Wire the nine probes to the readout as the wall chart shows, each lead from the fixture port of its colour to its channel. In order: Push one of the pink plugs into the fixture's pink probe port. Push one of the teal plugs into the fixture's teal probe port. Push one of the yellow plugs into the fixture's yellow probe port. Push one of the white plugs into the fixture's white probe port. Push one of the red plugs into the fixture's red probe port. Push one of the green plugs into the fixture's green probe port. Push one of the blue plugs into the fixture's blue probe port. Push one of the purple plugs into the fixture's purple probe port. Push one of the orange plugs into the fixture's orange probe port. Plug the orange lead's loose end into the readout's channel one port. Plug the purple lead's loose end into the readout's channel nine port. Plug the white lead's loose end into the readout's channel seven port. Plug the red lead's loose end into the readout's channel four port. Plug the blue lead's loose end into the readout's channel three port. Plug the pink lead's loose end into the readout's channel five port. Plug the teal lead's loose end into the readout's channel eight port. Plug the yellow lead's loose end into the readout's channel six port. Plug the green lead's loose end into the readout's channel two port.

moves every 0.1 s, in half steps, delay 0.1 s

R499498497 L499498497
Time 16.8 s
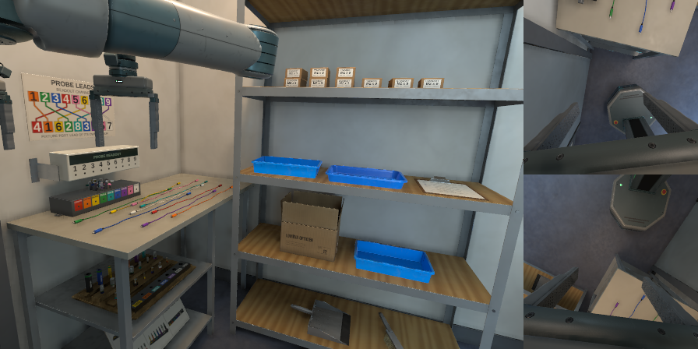C512 R411523431500600500400500498128e492465408 L315528433500600500600500502128e256406404

B501498500
B504493500
B508486500
B512478500
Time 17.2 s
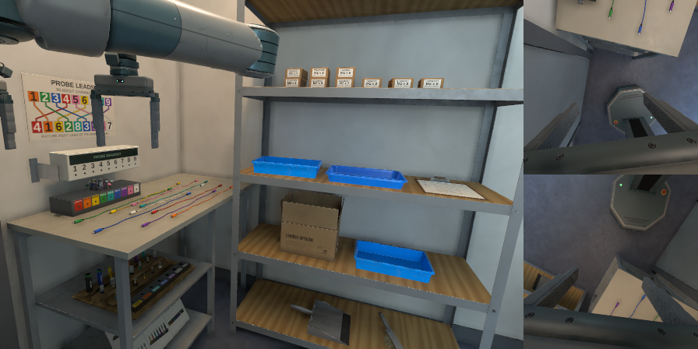C512 R412522432501600500400501498128e494465409 L316528434500600500600500502128e257406405

B516471500
B519465499
B522460499
B525454500
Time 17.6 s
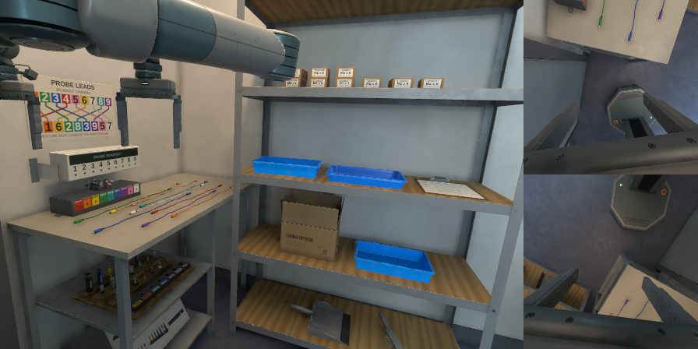C512 R426523440500600500400500498128e505465416 L330528442500600500600500501128e269406412

B528450500
B530446499
B532443499
B533440499
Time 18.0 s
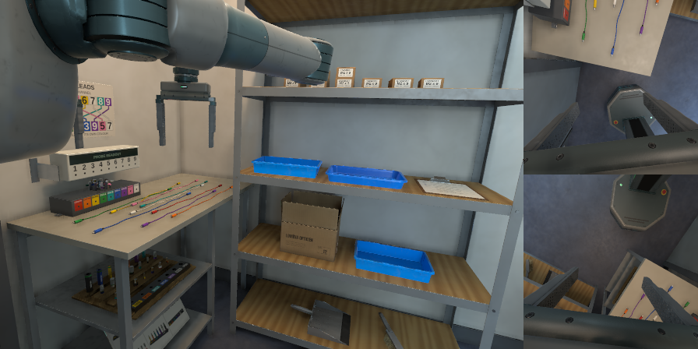C512 R448523452500600500400500498128e527465428 L352528455500600500600500501128e290406424

B533439499
B534438499
B534438500
B533439500
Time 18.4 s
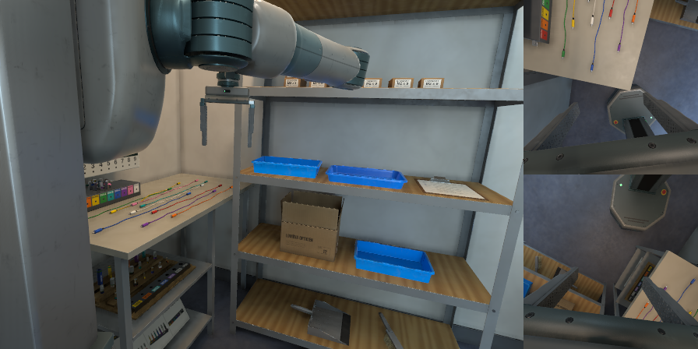C512 R476523467500600500400500498128e553465442 L379528470500600500600500501128e317406439

B532442499
B531445499
B529448499
B526452500
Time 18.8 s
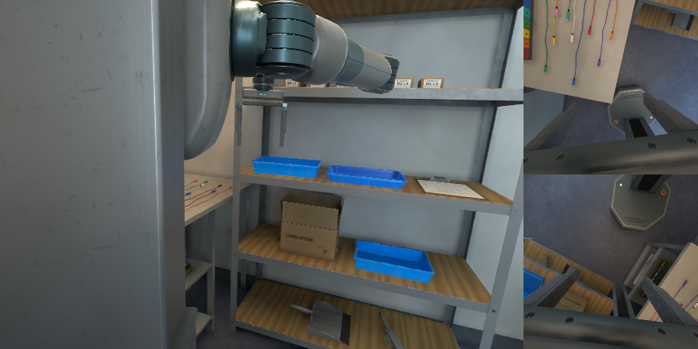C512 R501523481500600500400500499128e579465456 L405528484500600500600500501128e342406454

B523458500
B520463499
B517469499
B514476500
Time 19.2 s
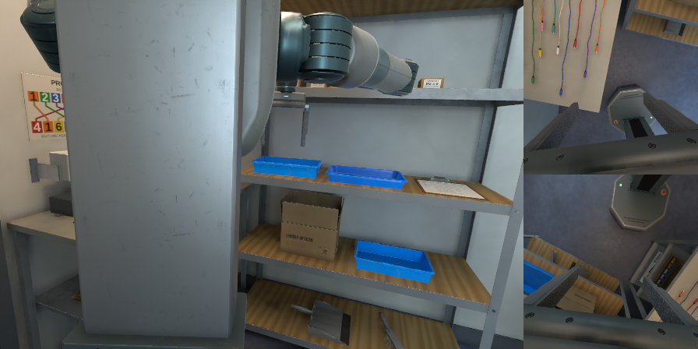C512 R519523491500600500400500499128e598465467 L423528494500600500600500501128e361406464

B510483500
B506490500
hold
hold
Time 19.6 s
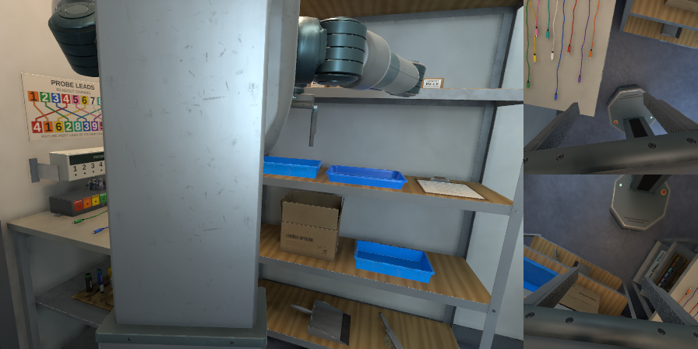C512 R526523495500600500400500499128e606465472 L429528498500600500600500501128e369406469

hold
R502500496
R510508496498502499500
R521516491496504498500
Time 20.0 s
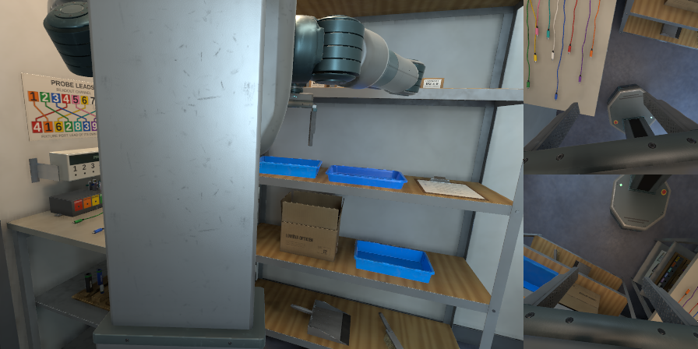C512 R525523494500600500400500499128e606465471 L428528498500600500600500501128e369406469

R534526482493506497500
R547534472490510494500e526510474
R560544460486512492500e538512462
R574554449482514490500e541512454
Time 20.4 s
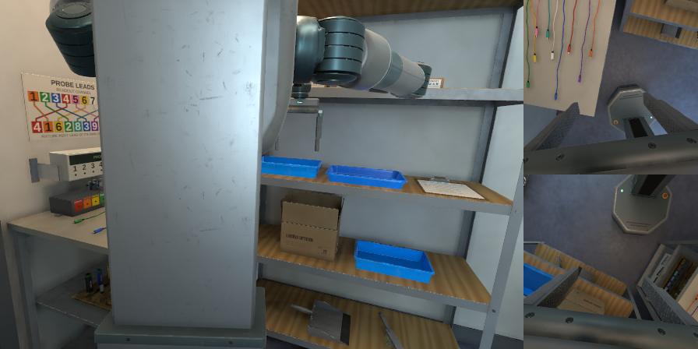C512 R532528492503600495400503503128e609467468 L429528498500600500600500501128e369406469

R585562436480516491500e546520441
R593568422476520490500e551522435 Le502504505
R600572407472522488500e553524425
R605574390471524488500e555520415
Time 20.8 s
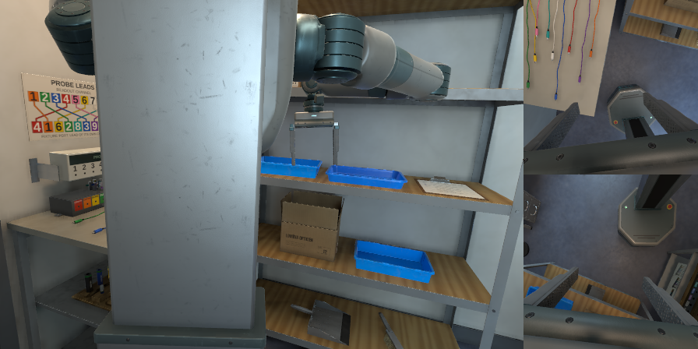C512 R547540480507598482401510513128e618470458 L429528498500600500600500501128e369405469

R605570373469524487500e555518406
R602568354466526488500e551514400
R598562339462526488500e549514393
R593552326461528490500e544510384
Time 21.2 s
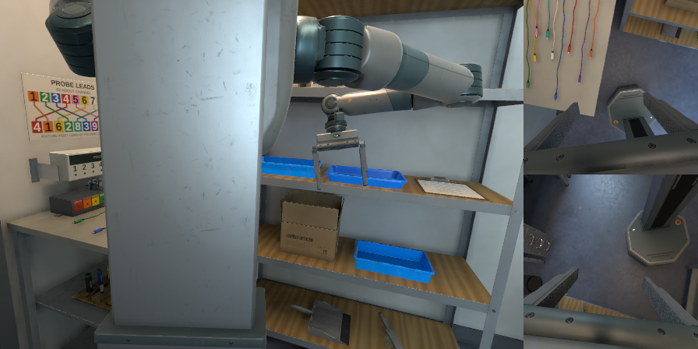C512 R566553458510592461405521525128e629473441 L429528498500600500600500501128e369406469

R585542314459528489500e539506382
R571532304458530491500e535498376
R558520301460530492500e527492375
R543508299459530494500
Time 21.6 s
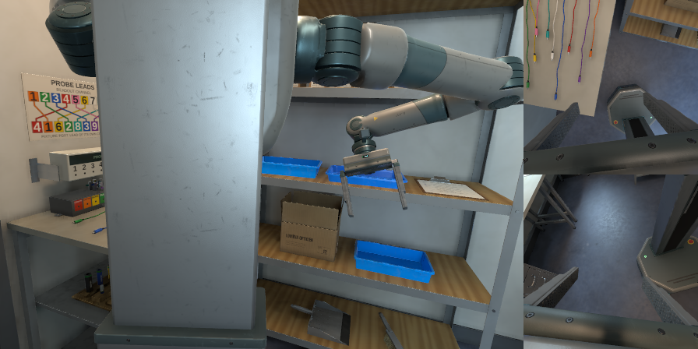C512 R582561425506579438412533535128e637474419 L429528498500600500600500501128e369406469

R529496302461528494500
R514486306462528497500e505478380
R503476317464528498500e499476384
R491470329466528499500e494476391
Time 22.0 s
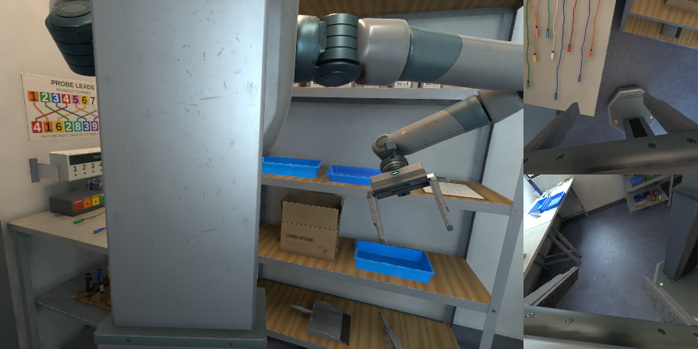C512 R588560390495562422420545540128e640471396 L429528498500600500600500501128e369406469

R483464343468526498500e492476401
R475462357470524498500e489476413
R472460375474522500500e486474420
R471462393478520501500e484476430
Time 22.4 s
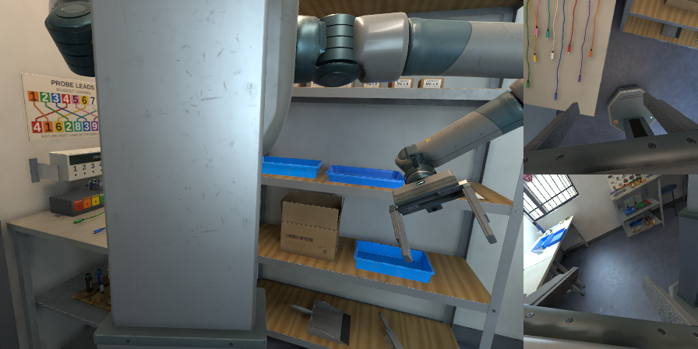C512 R585555363482546413428554543128e639466377 L429528498500600500600500501128e369406469

R473466410480516500500e486480440
R474470428485514500500
R477476447487510499500
R483482463491508501500
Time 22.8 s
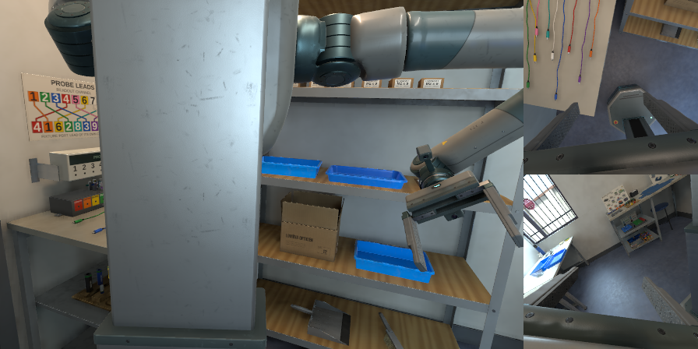C512 R581549348473536411432558544128e636462365 L429528498500600500600500501128e369406469

hold
R495496491
hold
hold
R499498497
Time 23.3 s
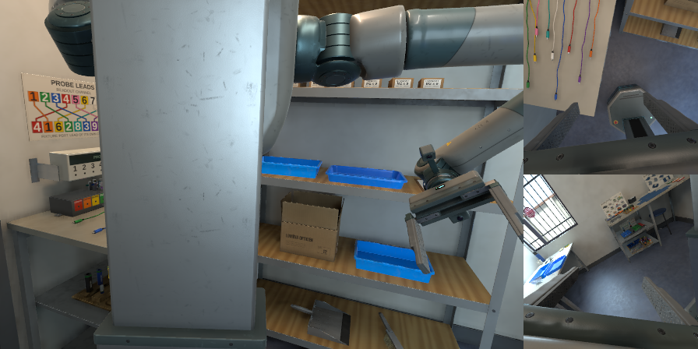C512 R579547344470533410433559544128e635461362 L429528498500600500600500501128e369406469

hold
hold
L498500499
L499500502503504499500
L501500507503506497500
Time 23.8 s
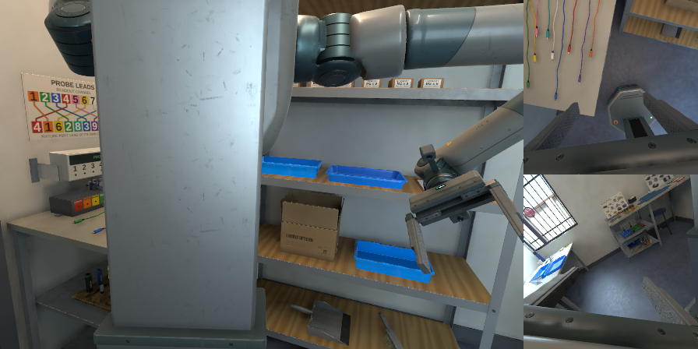C512 R579547344470533410433559544128e635460362 L429528498500600500600500501128e369406469

L503502512507510494500
L504502517509512493500
L507502520510516491500
L509502525513520490500
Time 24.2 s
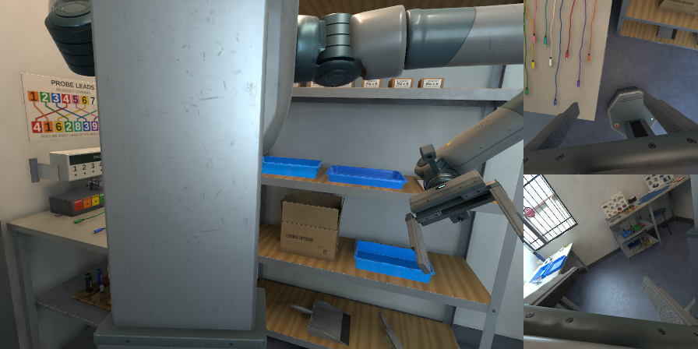C512 R580547344470533410433559544128e635460362 L429528500503600503600498495128e368407469

L512502529515524489500
L513502531518526488500e474524500
L516500535520528489500e470528500
L517498537523530488500
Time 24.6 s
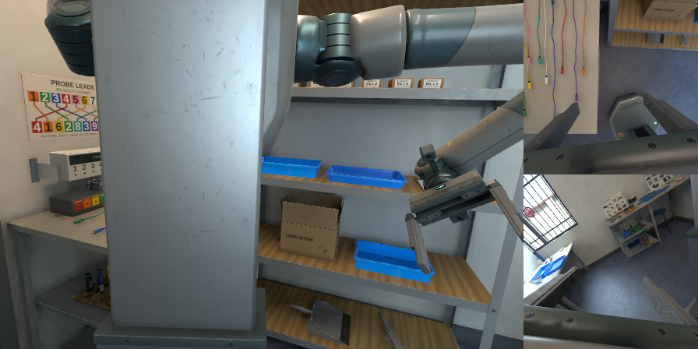C512 R580547344470533410433559544128e635460362 L432529506510599511598493481128e364410469

L518496540525534487500
L522492542528536486500
L524490541530540485500
L524486541532542485500e455540494
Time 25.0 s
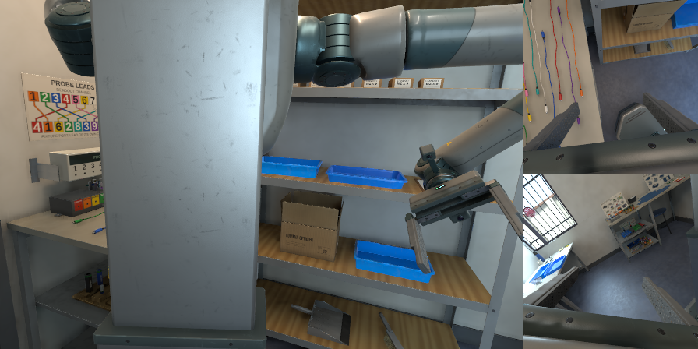C512 R579547344470533410433559544128e635461362 L435529513520595522591490461128e358415469

L525482539537544485500
L525478539539544486500
L525472534543546486500
L524468530544548488500
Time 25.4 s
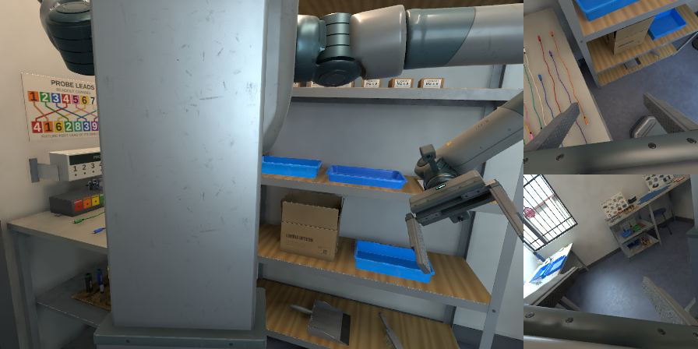C512 R579547344470533410433559544128e635460362 L440526520536587534576494436128e351422467

L522464525548550490500
L522460520551550491500
L519458512556552491500
L515456506557552494500
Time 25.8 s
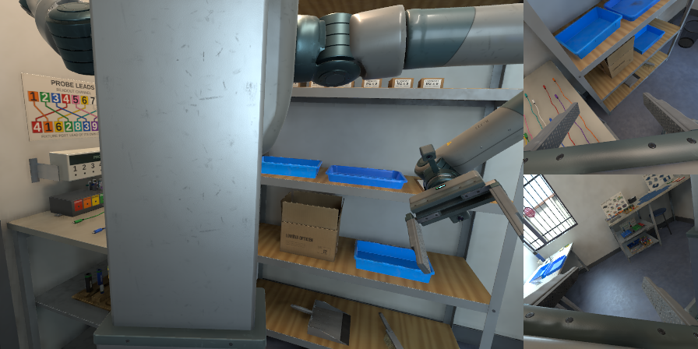C512 R580547344470533410433559544128e635460362 L445520526552573543553511416128e342429464

L510456498561552495500
L505456487564550499500
L500458478565550501500
L495462470568550505500
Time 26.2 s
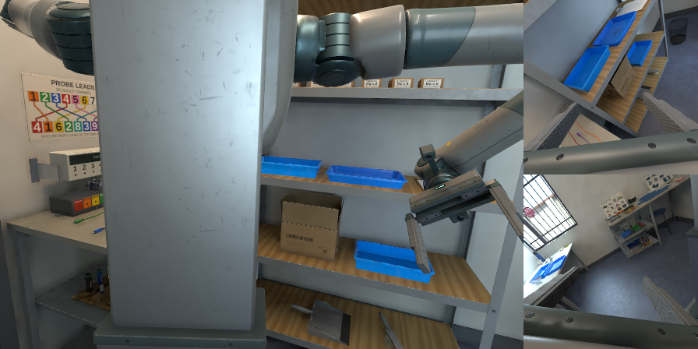C512 R579547344470533410433559544128e635460362 L447513526569555547526542413128e333439458

L490466461569550507500
L485474453570550510500
L481482447571550512500
L475492440574550516500
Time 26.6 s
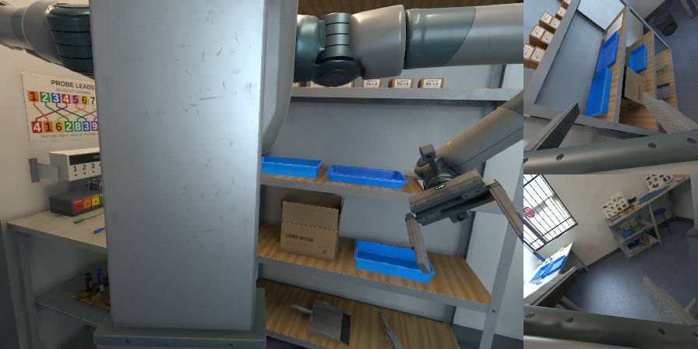C512 R579547344470533410433559544128e635460362 L446507520581540544498576435128e324448450

L470504433572548519500e457550438
L465514429573546522500
L457528426573546527500
L451538425572546530500
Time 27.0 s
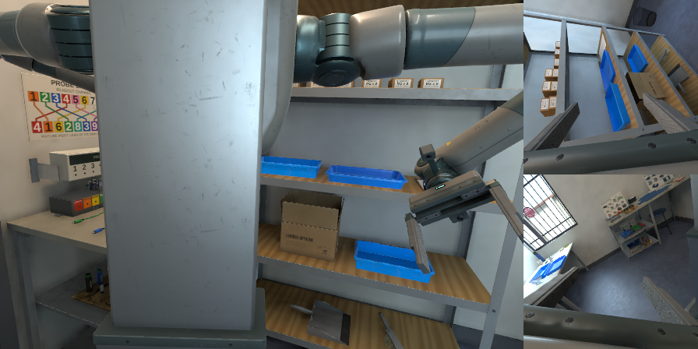C512 R579547344470533410433559544128e635461362 L441507509588532535474594478128e317456439

L446548427570546534500e470536433
L440558427567546537500e474534433
L434568429565544541500e474532428
L427576432563544542500e476526429
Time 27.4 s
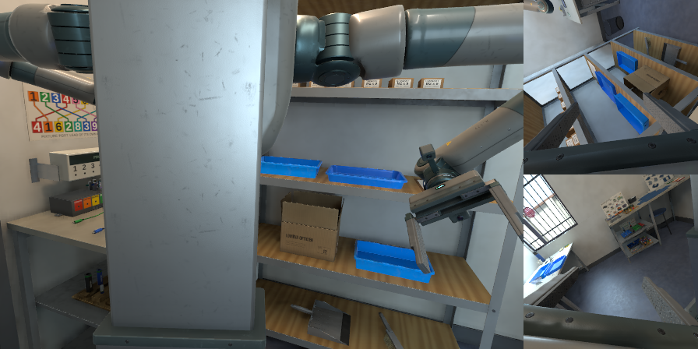C512 R579547344470533410433559544128e635460362 L432515496589538525456585529128e311463427

L419582434559544544500e480522429
L411586439556542547500e485518427
L403590442551542550500e487516427
L396590448547542552500e491514429
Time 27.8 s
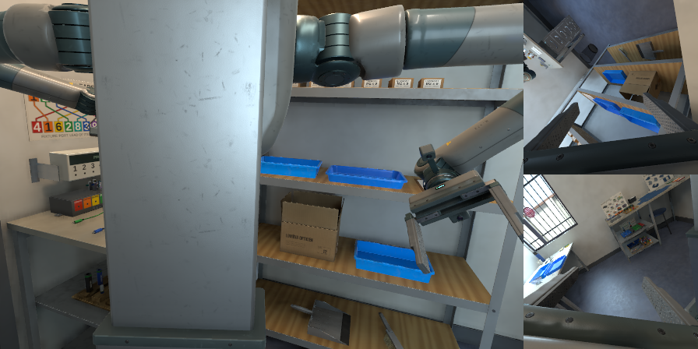C512 R579547344470533410433559544128e635461362 L418529485583553519450553569128e308467413

L388588451542540555500
L380584454539540558500
L375578456534538558500
L370572458530536558500
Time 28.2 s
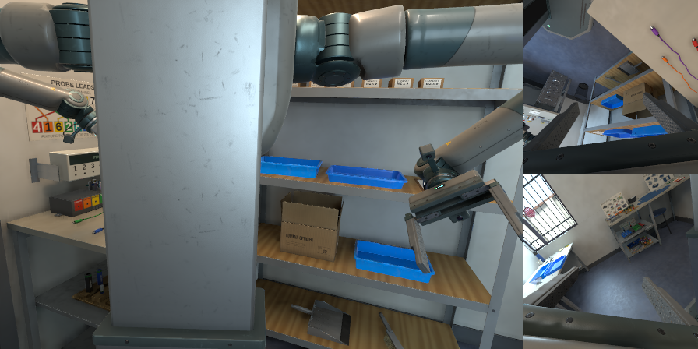C512 R579547344470533410433559544128e635461362 L399545476566573518459515590128e306470399

L365564460525534558500e497500434
L362556462521534559500e501496440
L360546463516532559500e502492442
L361536463513530557500
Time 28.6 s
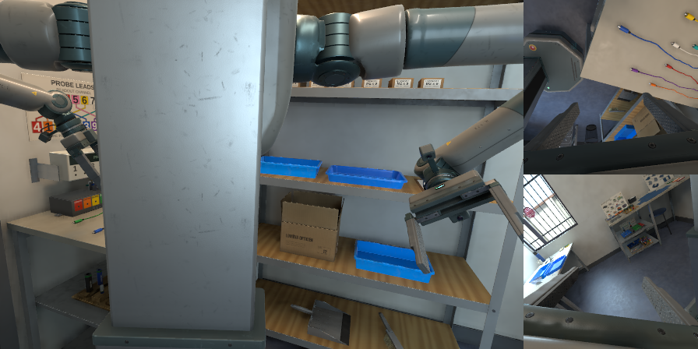C512 R579547344470533410433559544128e635461362 L376557468542589520480488597128e306470386

L363524464509526556500
L368516464507524555500
L371508465504522552500
L378500466501522550500
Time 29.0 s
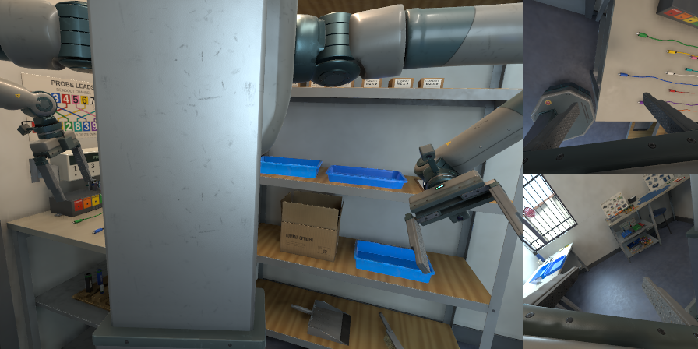C512 R579547344470533410433559544128e635461362 L351563462513597521503478598128e307469376

L384494466500520548500
L393488466498518545500e507492462
L401482467497514542500e508496460
L409480468497512538500
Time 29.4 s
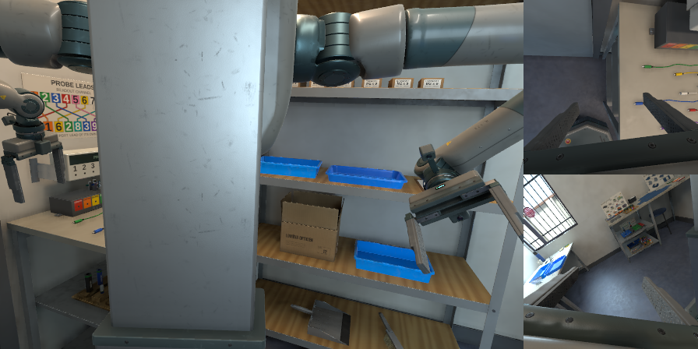C512 R579547344470533410433559544128e635461362 L330563455488597521522482596128e308467368

L417478471496510535500
L425478473495510533500
L435476475495508528500
L444478479494506524500e505494478
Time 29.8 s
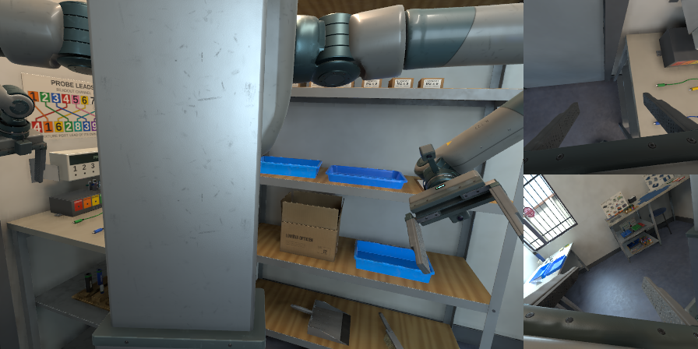C512 R579547344470533410433559544128e635461362 L315559450468593521532490594128e310465362

L455480483496504520500e504498484
L463484484497504516500e505498487
L472486488496504514500e503500493
L482490490498502510500
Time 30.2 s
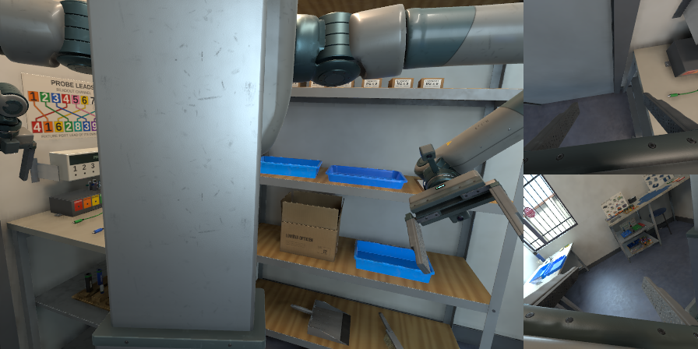C512 R579547344470533410433559544128e635461362 L306556446457588519536497593128e311464358

L491492496
hold
L498498499
hold
